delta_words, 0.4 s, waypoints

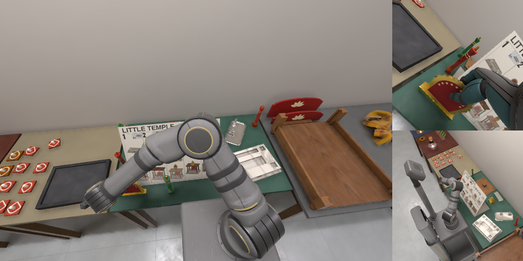R -275 623 221, 0 100 -4, -15 4 99, 0, tips 13 34 104, 18 45 105, 4 45 105. Base. Camera 717, 0 78 63, 100 0 0

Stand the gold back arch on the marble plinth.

R up 4t502516493i499489496m500494497 B500500500
